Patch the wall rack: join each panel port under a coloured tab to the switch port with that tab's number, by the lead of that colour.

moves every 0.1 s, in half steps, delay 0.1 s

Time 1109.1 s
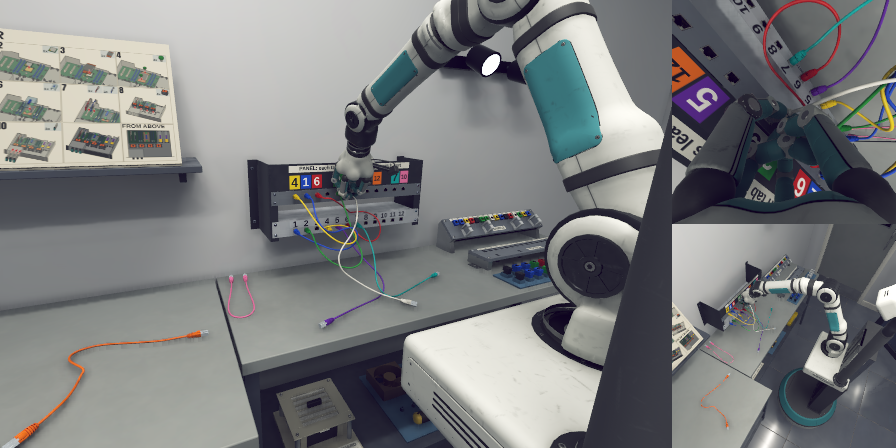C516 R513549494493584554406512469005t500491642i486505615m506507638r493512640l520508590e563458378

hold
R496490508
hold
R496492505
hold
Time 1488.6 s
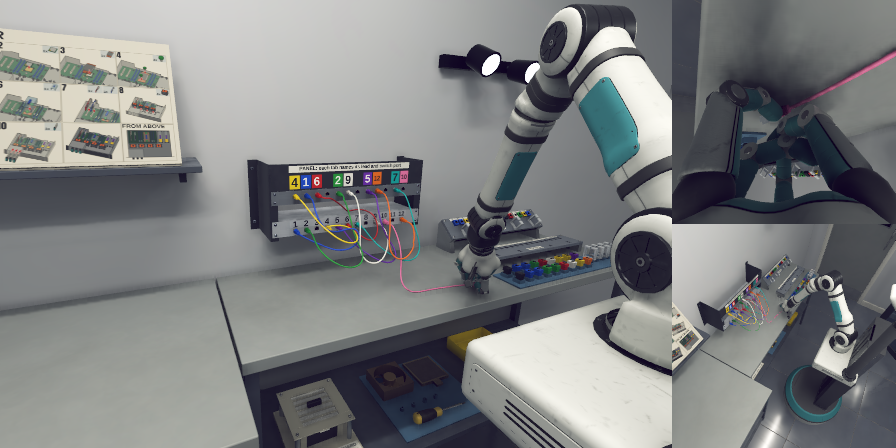C516 R603611484517586548490453588020t500483631i486505615m511515633r488516633l521508590e597471399

R501504502
hold
R501504502
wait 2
Rt500499505m495493501r505493501
Rt500508505
Rt500514504m495493501r505493501
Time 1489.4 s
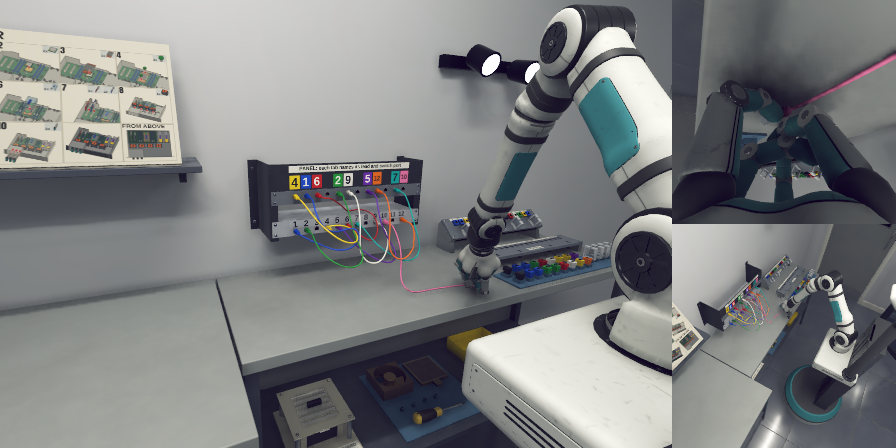C516 R603611484517586547490454588018t500485631i486505615m510514633r489515633l521508590e597471399

Rt500520492m494492498r506492498
Rt500524480m494491496r506492497
Rt500523479m493491495r506491496
Rt500522479m493490494r507490495
Rt500522479r507489493
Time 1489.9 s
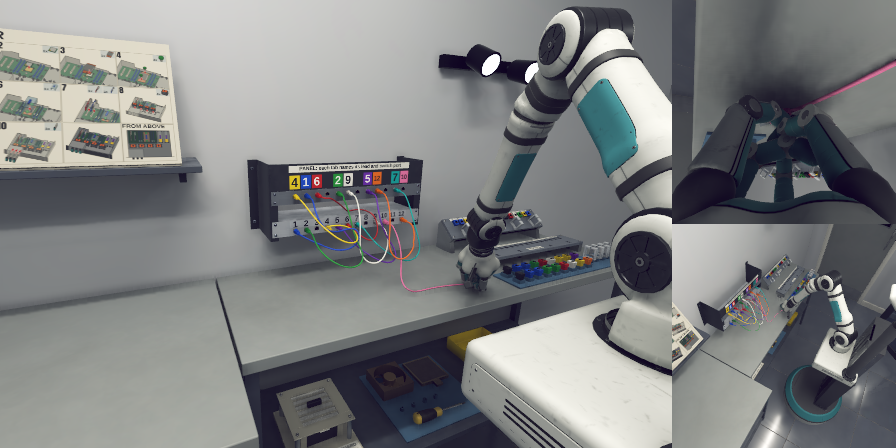C516 R603611484517586548490453588000t500500634i486505615m506509635r493510636l521508590e597471400

Rt500522477
Rt500522476r508488491
Rt500522475
Rt500523474
Rt500522477
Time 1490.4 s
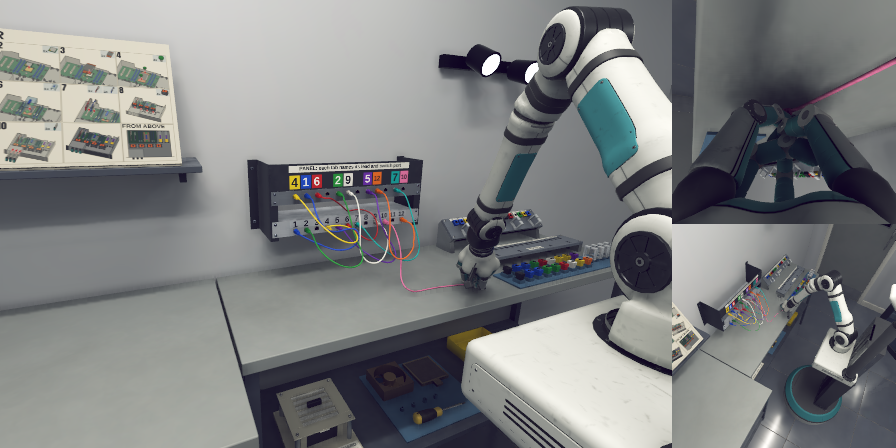C516 R603611484517586548490453588002t500502635i486505615m506511637r494511638l521508590e597471400

Rt500522478
hold
Rt500521479
Rt500519482m494489492r506489491
R502496499r506489492
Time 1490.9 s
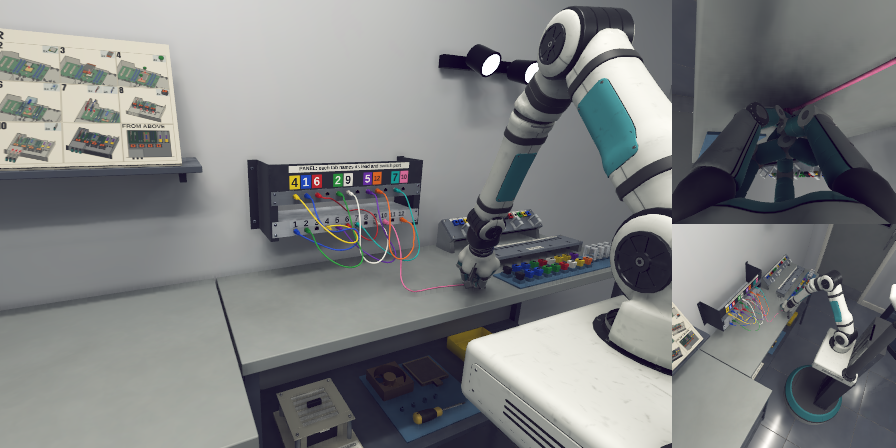C516 R603611484517586548490453588004t500504636i486505615m506512638r494512639l521508590e597471400

R502494499t500519481m494489492
R502492499m494489492r506489492
R501492497t500518481
R498490494t500517484
R496486491t500516485
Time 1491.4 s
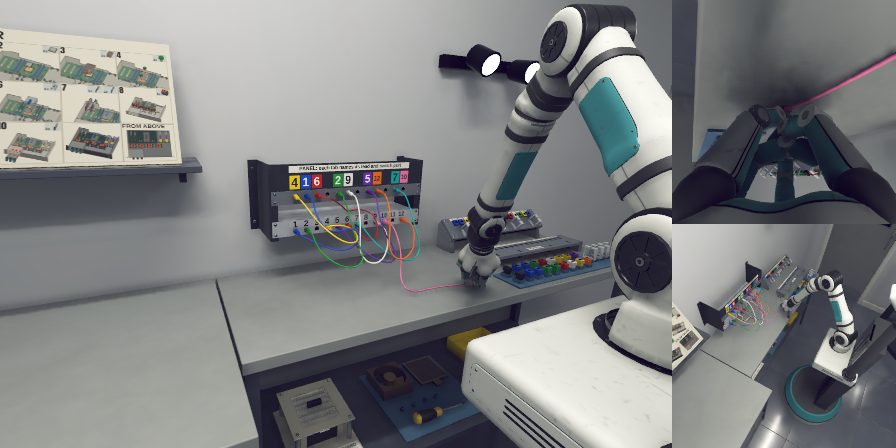C516 R604610484517586548490453588007t500505637i486505615m507513639r493513639l520508589e597471399

R497482488
R497482488
R498482487t500516484m495489492
R498484487t500517483
R499488491r505489492
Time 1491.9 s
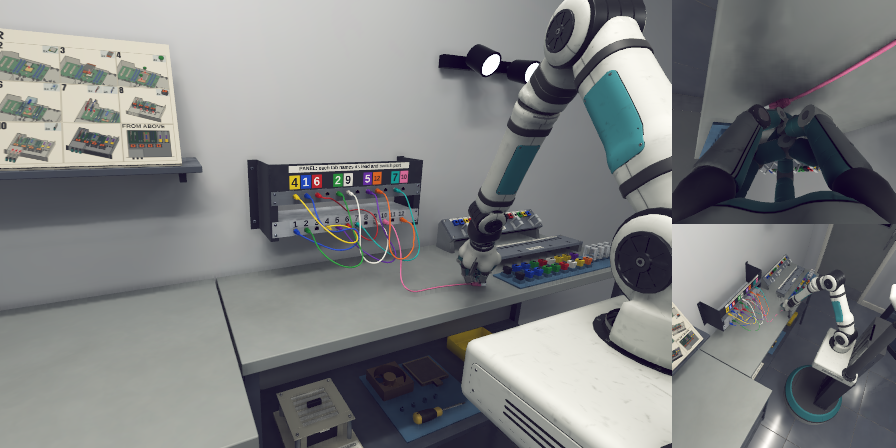C516 R602606481517586548490453588007t500505637i486505615m507513639r493513639l520508589e597467395

Rt500517482
Rm495489492
Rt500516485
hold
hold
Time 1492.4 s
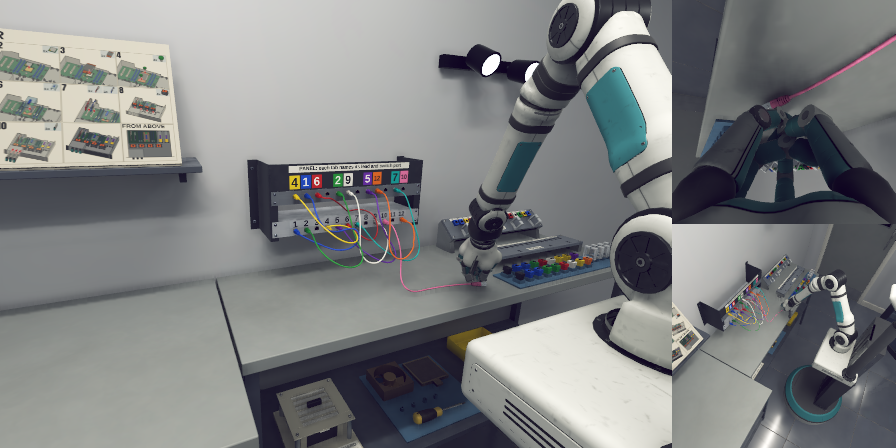C516 R602605481517586548490453588008t500506637i486505614m507513639r493514639l521508589e597466394

Rt500515485m495489493
Rt500515485
Rt500516484
Rt500516483
R503498501499500498500t500500492i520492523m495490495r504490494l481493539
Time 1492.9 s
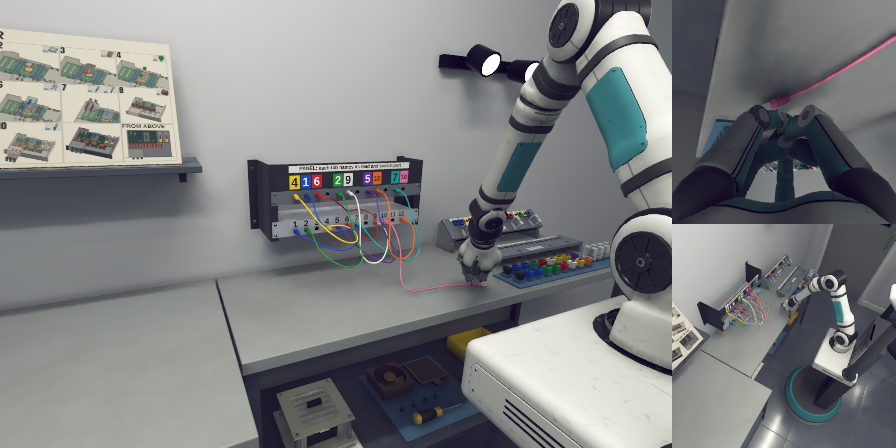C516 R602605481517586548490453588009t500506637i486505614m507514639r493514639l521508589e597466394

R507492503494500499500t500484498i579473538m498494493r502494493l425474564
R506488506490500500500t500484497i624460513m500498494r500498494l375458542
R506484508490498500500t500489493i617465501m503505496r497504495l380460521
R506486508490498500500t500495493i587477482m505505497r496506497
R506486508487498499500t500493497i529492482m504505499l469490484
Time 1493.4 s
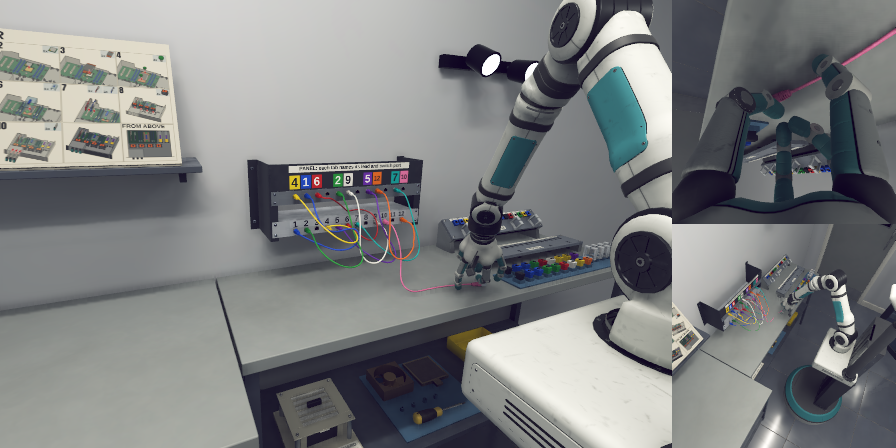C516 R603603482518588544490458590010t500487638i559478654m507511634r492510634l449484654e597466393

R508482512483498500500t500496498i511497491r498503500l488496491
R512474514477496499500m501501500l491497492
R512470518472496497500m500499500l493498493
R513468520469496497500m500499500
R510474515474496498500l497499498
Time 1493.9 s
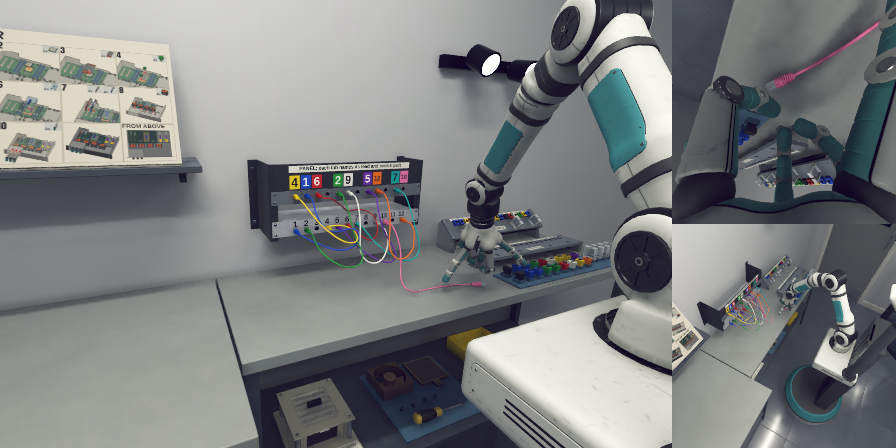C516 R606598485519594527487475596023t500480633i612463629m511516633r489516633l390464631e598467395

R504486507l499500500
Rl499500500
hold
hold
hold
Ri496502503l500500499
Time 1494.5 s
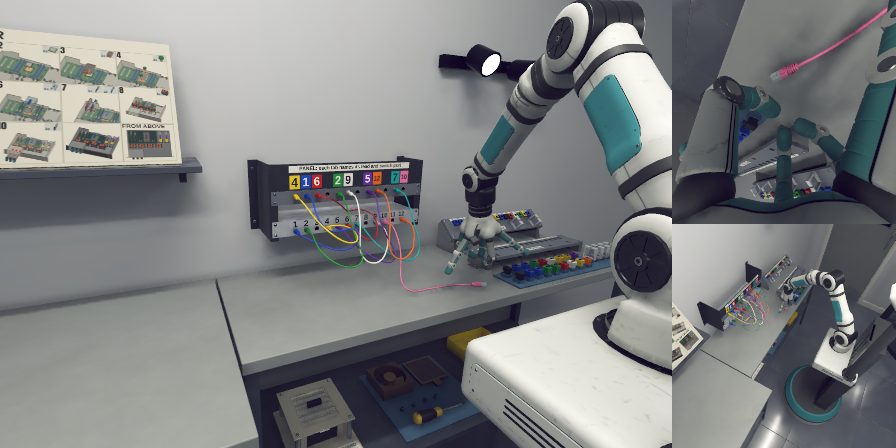C516 R607595487519597517485486598022t500480632i613463629m511515633r489516633l387463629e599469398

Ri485505511l511503510
Ri485505511l512504510
Ri487504509l518505513
Rl518506511
Rl519506510
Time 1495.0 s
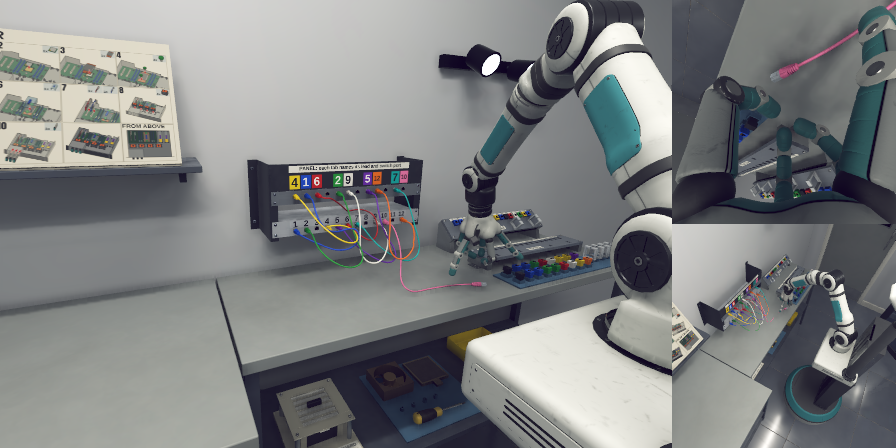C516 R607595487519597517485486598022t500480632i597468640m511515633r489516633l404469643e599469398

Rl520506509
Rl520507507
Rl521507505
Rl521507504
Rl521507502
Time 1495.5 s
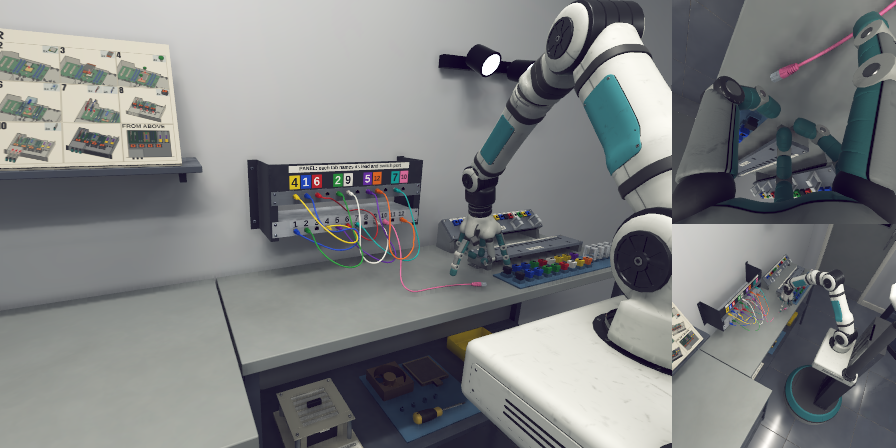C516 R607595487519597517485486598022t500480632i595469642m511515633r489516633l436479656e599469398

Rl521507501
Ri494502503l521507499
Ri489504505l521507498
Ri480506508l521507496
Ri480507507l521507495
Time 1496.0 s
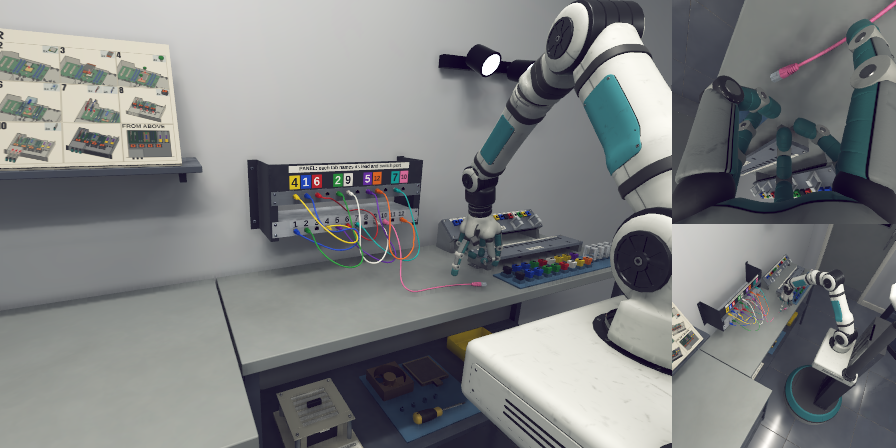C516 R607595487519597517485486598022t500481633i588471645m511515633r489516633l467489656e599469398

Ri480507506l520506493
Ri480507504l520506492
Ri479507502l519506490
Ri479506501l518506489
Ri479506499l517506488
